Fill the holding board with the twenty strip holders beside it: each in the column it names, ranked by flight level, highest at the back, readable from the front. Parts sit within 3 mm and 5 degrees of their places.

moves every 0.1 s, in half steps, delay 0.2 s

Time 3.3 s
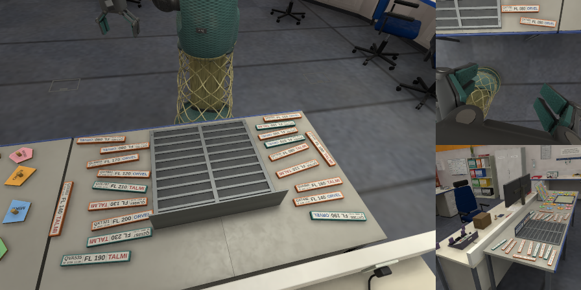C550 R405609481501600500401501510112e331540576

hold
R502504501
R502516501e500516500
R500532500e500534500
R500546500e500544500
R500550500e501544498
R502546501e501542498
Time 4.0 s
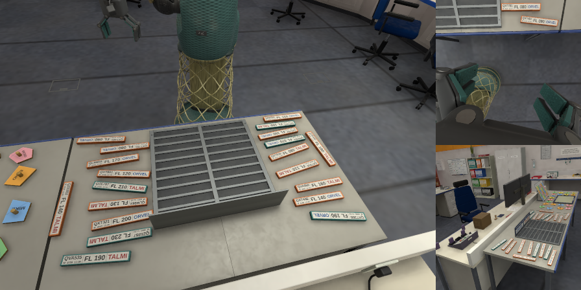C550 R405615482501600500401501510112e331543576

R503542499e500540500
R501540498e500540500
R500538500e500542500
R502538501e500542500
R502532501e501540503
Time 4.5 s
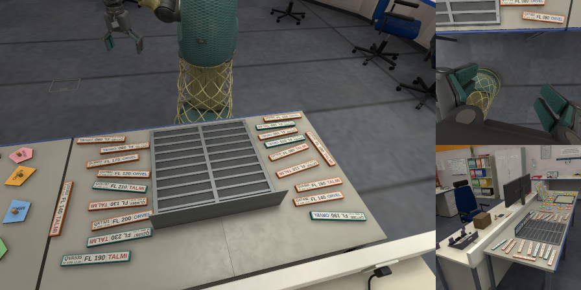C550 R405627481501600500401501510112e331555576

R502516501e501528503
hold
hold
hold
hold
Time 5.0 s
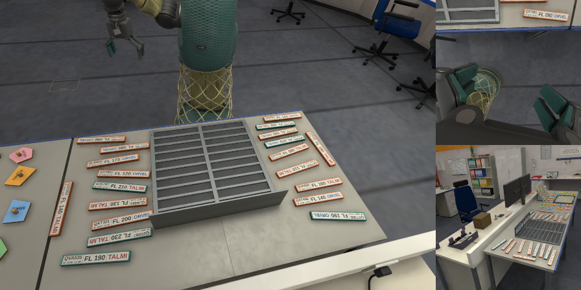C550 R405633482501600499401501510112e331563576

hold
B503500502
B511500506
B521500512
B531500517
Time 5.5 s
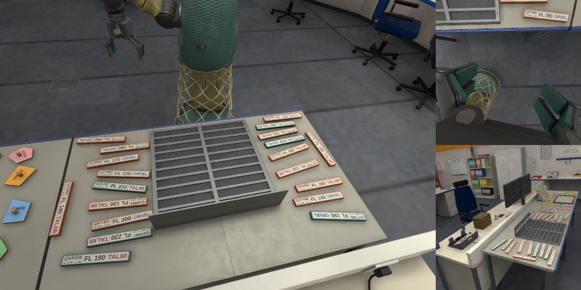C550 R406632481501600499400501510112e331563575

B540501523
R502502496 B548501528
R505502496 B555502530
B561502533
B564502534
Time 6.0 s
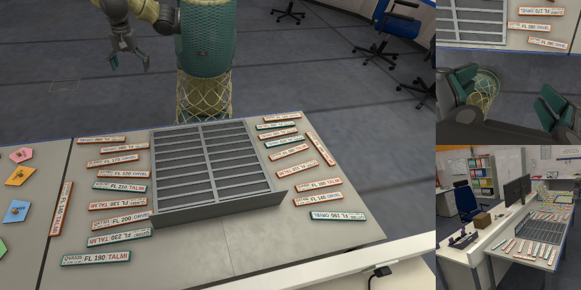C550 R415633457501600499400501503112e334563546

B566502536
B566502537
R503500499 B565502536
B561502534
B556502531
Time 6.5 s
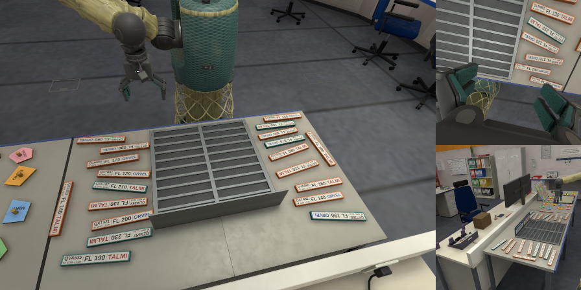C550 R441633410501600500401501488112e346563491

B549501526
B541501521
B531501518
R498498504 B521501512
B511500506
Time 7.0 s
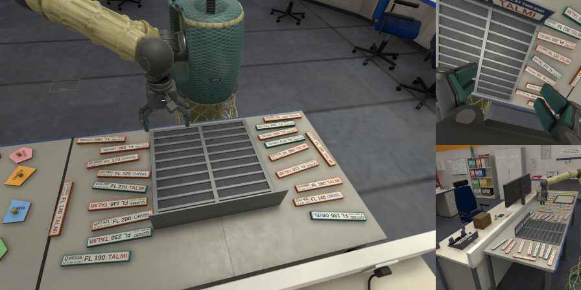C550 R463633379501600500403501477112e361563447

hold
hold
hold
hold
hold
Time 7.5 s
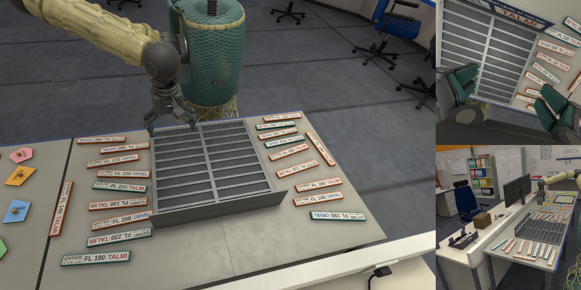C550 R466633375501600500403501476112e364563439

hold
hold
R501500498500498500500
R501500494500496500500
R499502488500492500500
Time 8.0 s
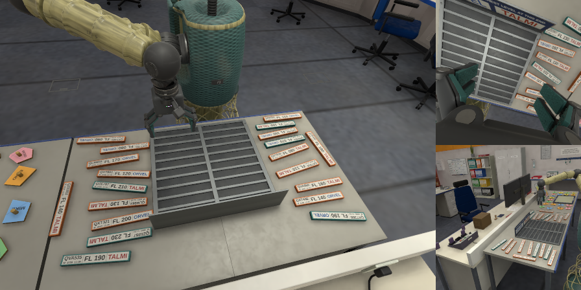C550 R467633375501600500403501476112e364563439

R500504482498488499500e498514487
R500504475498482499500e496522482
R498504470498478499500e498524478
R498508465498476499500e498526478
R496508461498472499500e497530476
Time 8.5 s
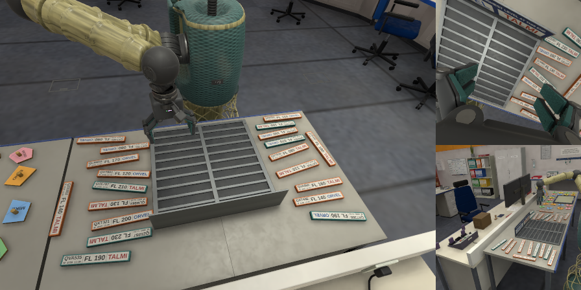C550 R466634370502600499407501464112e364566436

R492510455498470499500e496534473
R490514451496468498500e495538472
R487518448496466498500e495542472
R484518446496464498500e495546472
R480520444496462498500e495548472
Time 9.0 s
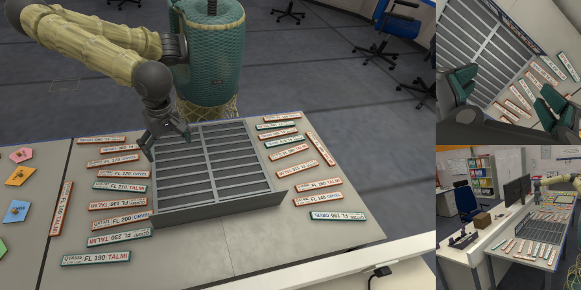C550 R464637358503600498421501439112e364575429

R475524441497462501500e494548474
R470526441497462501500e495550475
R468530442496462500500e492552477
R462532443497462501500e490554481
R459534446496464503500e492552482
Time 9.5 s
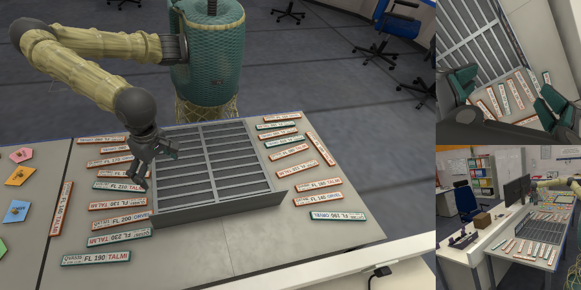C550 R457643341505600497448500415112e362588421

R457538450496464503500e490552485
R453538452499466502500e488552489
R449538455499468502500e490550490
R449540459498470504500e490544493
R451538465500472504500e488544496
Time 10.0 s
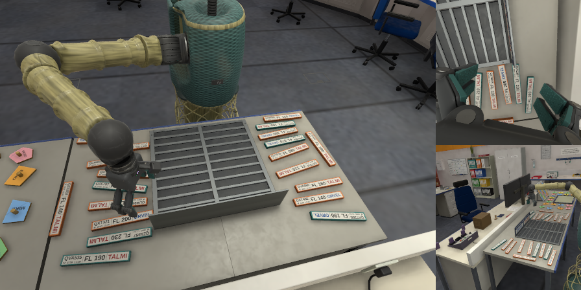C550 R444654327504600497480498402112e360602416

R453536470501474503500e491540495
R453534473501476503500e493536496
R456532476501480503500e491532500
R462528482501482503500e493526501
R466524487501484503500e492524502
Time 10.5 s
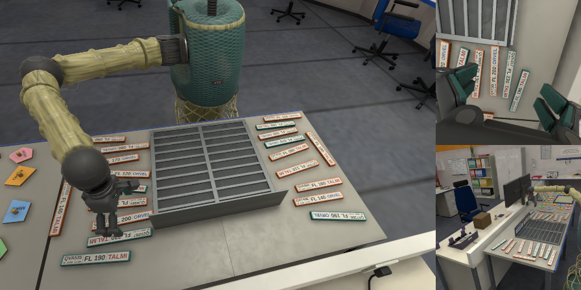C550 R432663318503600499504499400112e358614414

R472520489499488502500e493522501
R479514493499492502500e495514502
R487510495499494502500e497508501
R495504497e501504498
R500500500
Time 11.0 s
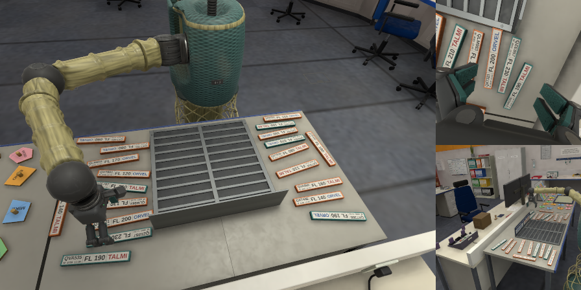C550 R422670314501600500518499402112e356620415

R501498503500500500500
hold
hold
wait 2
R504498500
hold
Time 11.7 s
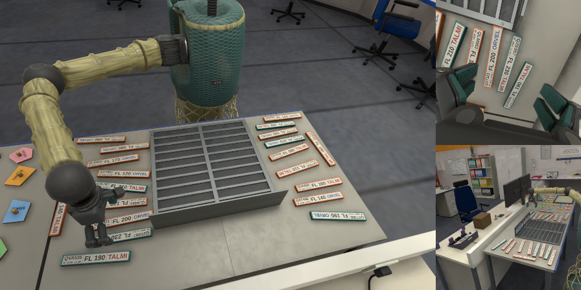C550 R422670314501600499519499402112e356621415

hold
hold
R501504503500500500460
R502512501500500500460
R502528501500500500460
R502544501500500500460
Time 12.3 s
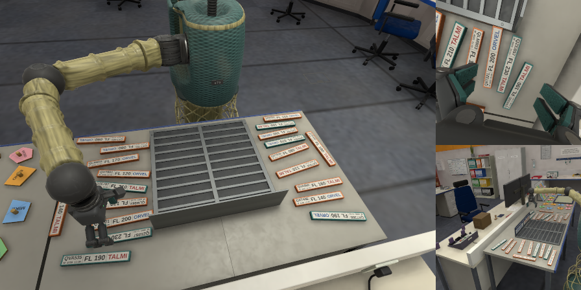C550 R422671314501600499519499402112e356621415

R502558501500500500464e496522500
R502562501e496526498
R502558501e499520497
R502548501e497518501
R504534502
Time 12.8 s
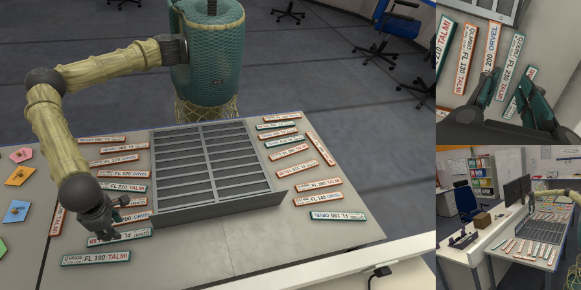C550 R422684314501600500519500402041e355625414

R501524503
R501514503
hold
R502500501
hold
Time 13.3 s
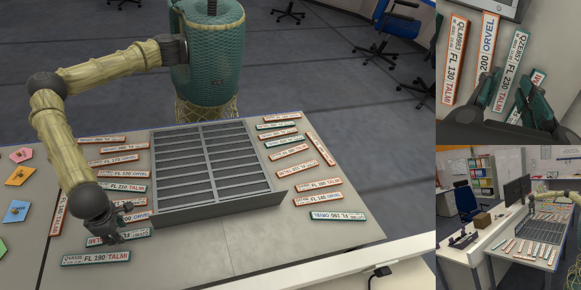C550 R422693314501600500519500402041e355628414

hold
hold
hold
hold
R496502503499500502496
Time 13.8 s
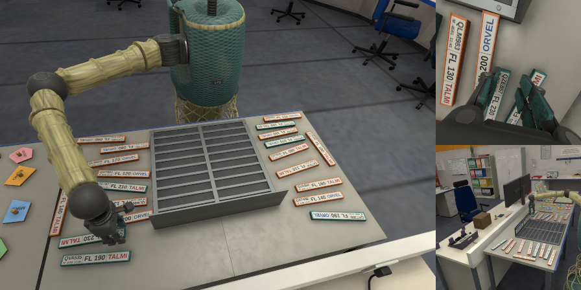C550 R422693314501600500519499402041e355628414

R491504504
R486508506
R483510507
R486514506
R492516502
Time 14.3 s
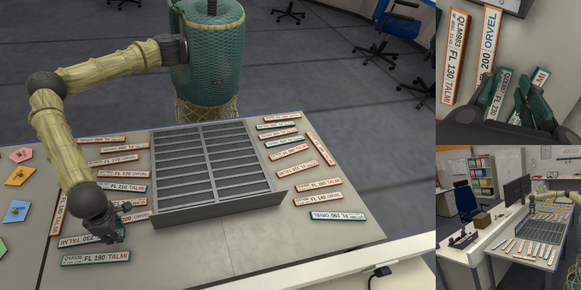C550 R420695315500600499519499402037e354629415

R497516501
R500514500
R500510500
R502508501
R502510501
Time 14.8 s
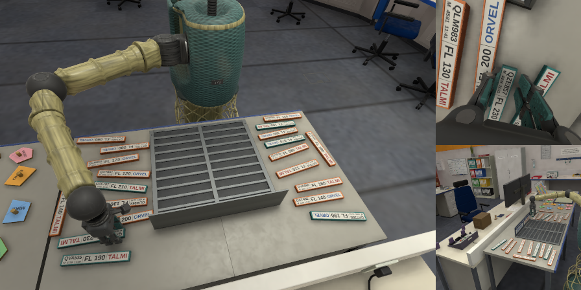C550 R418699315500600499519499402037e353630416

R500510500500500500486
hold
hold
hold
R502508501
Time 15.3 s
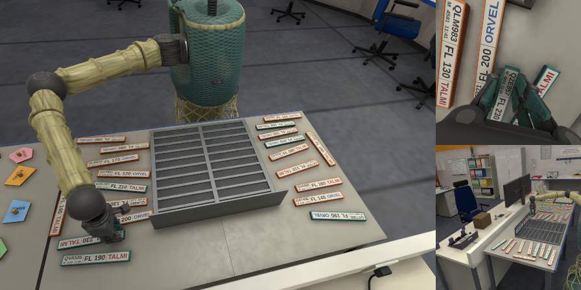C550 R418699315501600499519499402024e353630416

R502502501
R501490503
R504468509e495496504
R512446520e490492510
R523448537
R521472534
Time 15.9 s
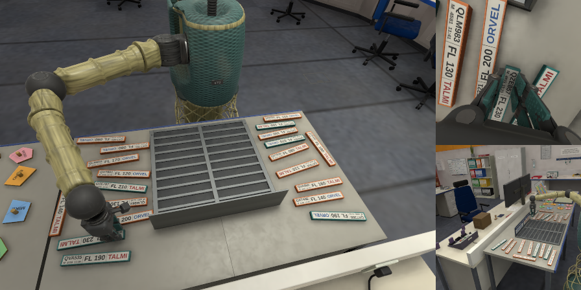C550 R418696316501600499519499402023e352629417

R509492514
hold
R500500500500500500500
R496500498
R490502493
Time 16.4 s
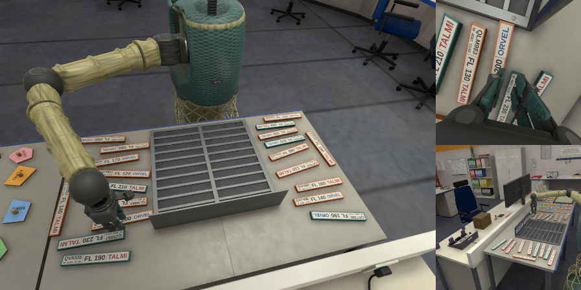C550 R421689321500600499519499402023e350627419

R475510482
R461516472500500500514
R459514471
R466512475500498500500
R479508484
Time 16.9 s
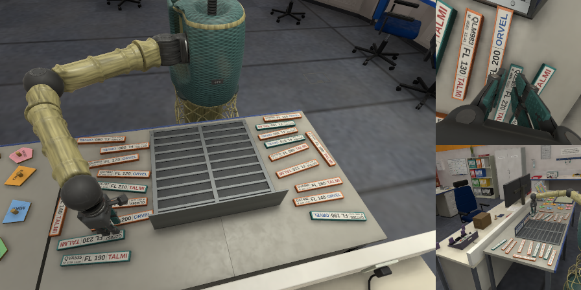C550 R416691317501600499519499402026e350628419

R490504493500500500500
R496500498
R500498500
hold
hold
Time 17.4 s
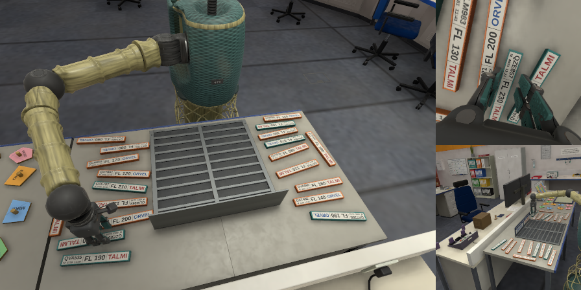C550 R410694313501600500519499402037e351628418

R502506501e502508496
R504516502e502510496
R504524502e502508496
R504522502500502500500e502506496
R504518502e502506496
R502512501e502506496
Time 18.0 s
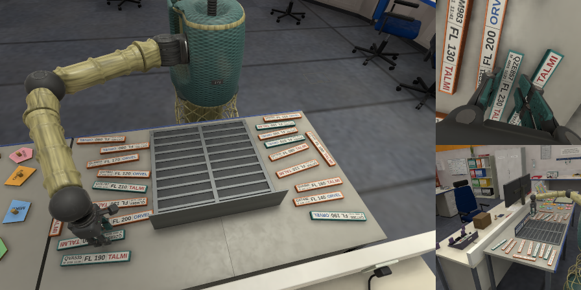C550 R410697313501600500519499402037e351630418

R500508500e501504498
R500502500500500500486e501504498
R502498501
hold
hold
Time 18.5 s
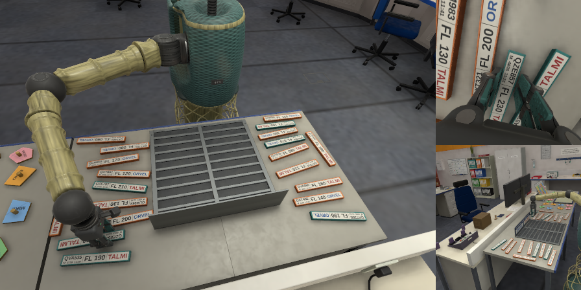C550 R411700313501600500519500402032e351631418

hold
R502490501
R501480503499500502490
R506460510
R514446521
R527446542
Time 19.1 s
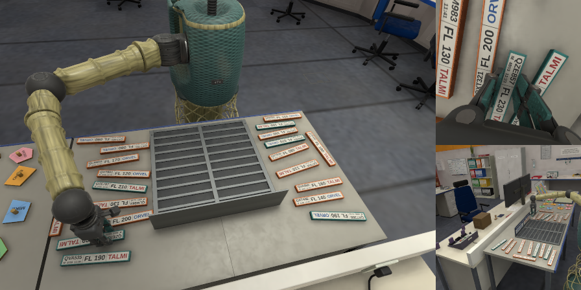C550 R411698314500600500518499402030e351630418

R547458561500498500500e479496523
R573476575498498499500
R596492579
R615498569e515496485
R628498553498498499500e534494466
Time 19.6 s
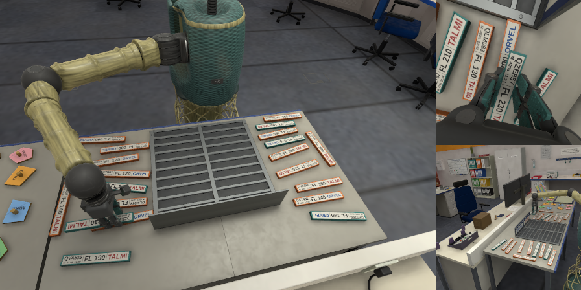C550 R421687326500600498519498402029e347627422

R636502534e551492450
R638500522e566490440
R638502513498500499500e577486437
R631502509496498498500e579486440
R616506508e573494448
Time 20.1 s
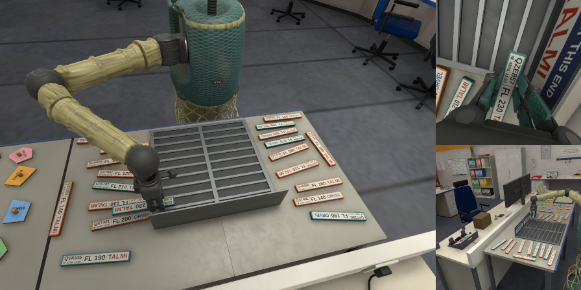C550 R455687339501600497520497402029e358625412

R598514507e564500457
R572520505498500499500e548504469
R549518506e534504479
R527512505498500499500
R512504502
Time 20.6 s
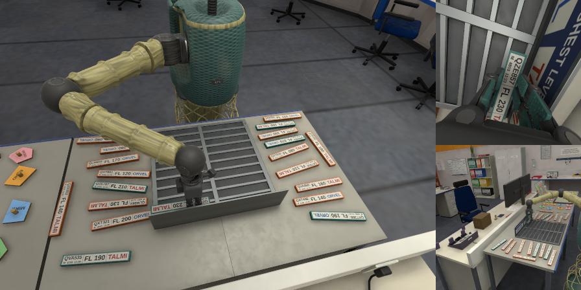C550 R484690342501600495521495402029e377623399

hold
hold
hold
R501508498500498500500
R502518496
R502524496
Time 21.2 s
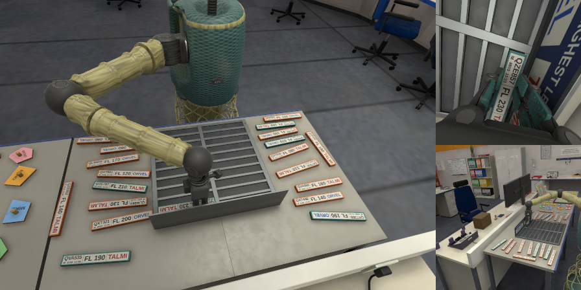C550 R488692342502600495521494402029e379623397

R504524497
R503518499
R500512500e498516499
R499508502e495510502
R499504502501500498510
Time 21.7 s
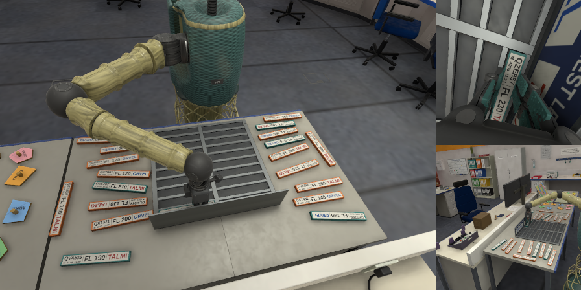C550 R489697341502600495522495403029e380625397

R502500501500500500504
hold
hold
hold
hold
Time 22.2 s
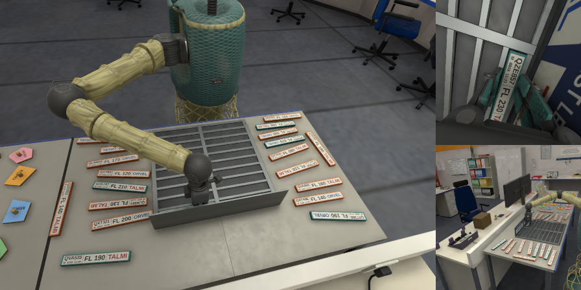C550 R489699342502600495522494403034e380626397

hold
R500492500
R500480500
R492464502
R481452506e479484514
R457456513500504500500e463492523
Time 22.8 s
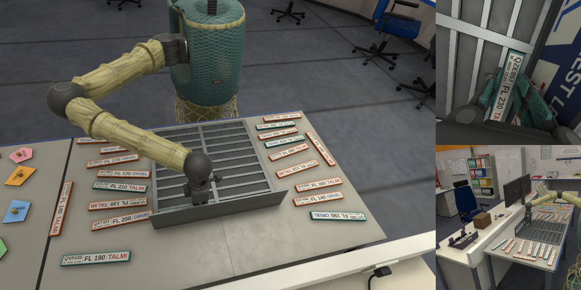C550 R489697341502600495522494403034e380625397

R433468519503506499507e442494537
R410484524503508499500e429500548
R394494529503510499500e415508561
R385498532504510502500e410510570
R383498533504510502500e416512573
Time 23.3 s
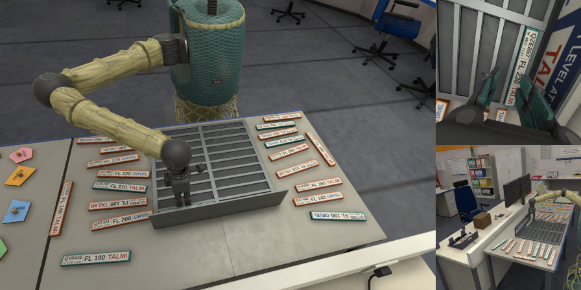C550 R471687346502600495517495401041e367623405

R383500533504510502500e417514578
R382502530504510502500e424516579
R386502530504510502500e431520579
R391500530504510502500
R403500528502510501500
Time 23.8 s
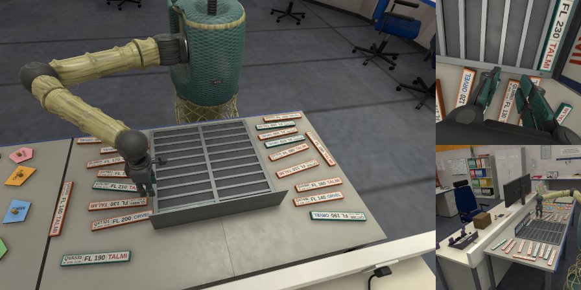C550 R438687354502600498507497400041e343627426

R415504523502510501500
R433514519504510502500
R447524515502508501500
R463524510502508501500
R476518507502506501500
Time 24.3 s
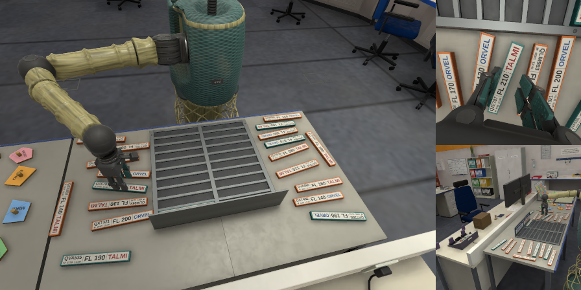C550 R415689361501600499498499400041e330631445

R489512503500504500500
R496506503
hold
hold
hold
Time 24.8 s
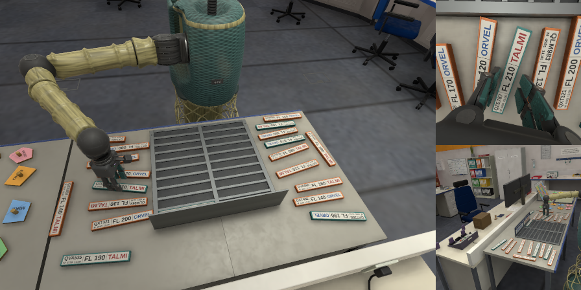C550 R409693362502600500494500400041e327633450

R502508501
R503516499501500503500
R503522499
R503524499
R502520501
R502512501
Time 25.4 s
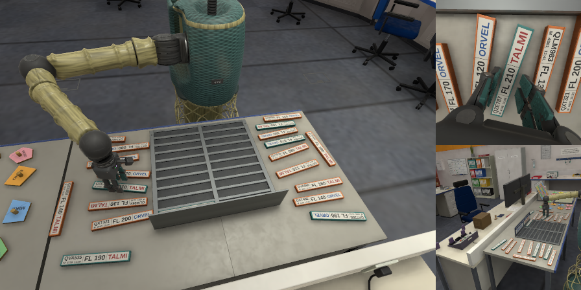C550 R410697362500600500494500400041e327633449

R502506501
R502502501500502500482
hold
R500500500
hold
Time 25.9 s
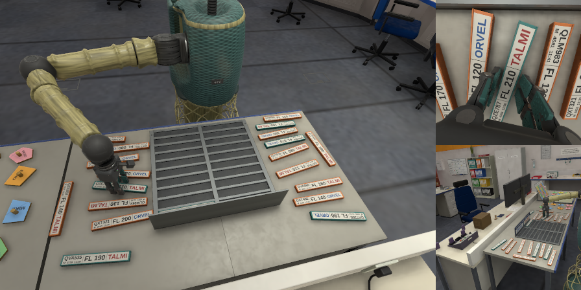C550 R410700362500600500493500400040e327634449

R500498500
R502492501
R502480501500500500490
R506460501500504500500
R513446500500510500500
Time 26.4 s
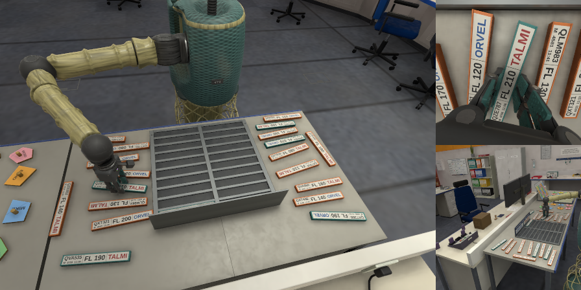C550 R410699362500600500493500400030e327634449

R527450496500526500500e509494482
R540462492499544502500
R554482493500560500500
R564492491500572500500
R568498491500576500500
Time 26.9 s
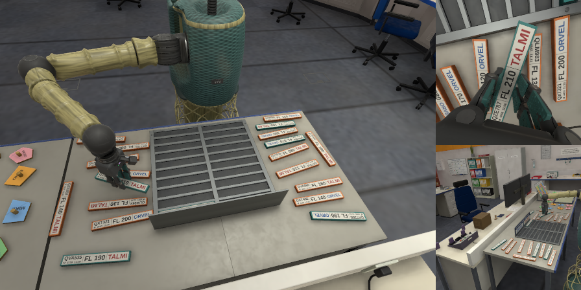C550 R417688361500600500467500406029e329631445

R568498491498578499500e531492455
R567498493498578499500e533496454
R567500493500578500500
R570498492500578500500
R570498492498578499500
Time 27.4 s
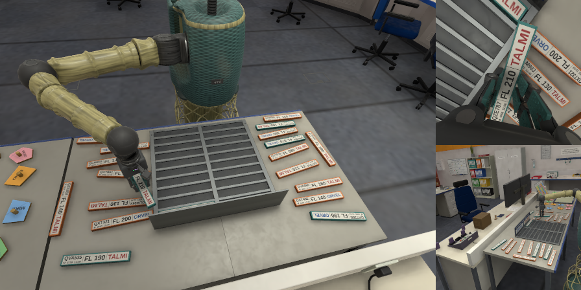C550 R435687358501600500412500452029e338628433

R568498491498578499500e542488455
R567500488501578498500e545490454
R568500487501578498500e547490455
R568498487498580499500e549490456
R567498486498580499500e547488459
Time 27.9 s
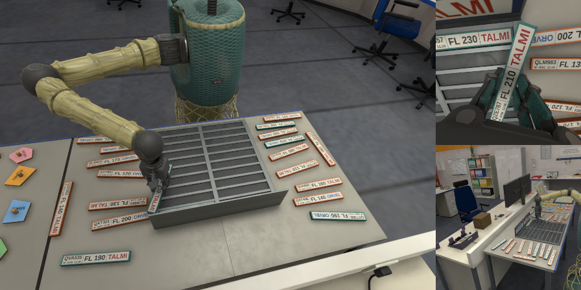C550 R454688355501600500403501524029e350624420

R563500484498578499500e549490460
R554508484500578500500e547494464
R544514485500576500500e538498471
R533514488498566499500e526500480
R524514493498552499500e522500485
